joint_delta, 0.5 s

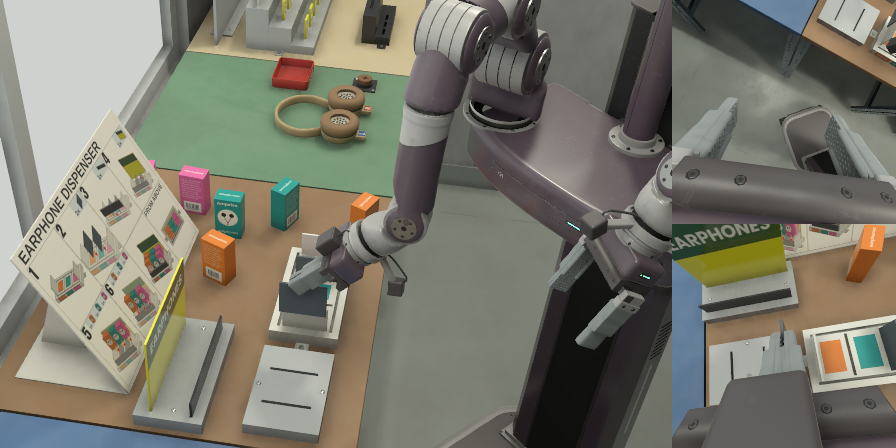R joints -20 35 39 98 73 -42 -10, 477 -188 987, 50 -50 -71, -71 -70 -1, 3. L joints 19 -11 18 142 56 23 82, 327 205 1163, 38 -21 -90, -48 -88 0, 94. Torso joints 846. Base. Camera 1106 651 1958, -50 -60 -63, -79 61 5

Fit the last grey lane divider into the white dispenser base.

R592463652542280424686497 L500500500500500499500500 B500500500
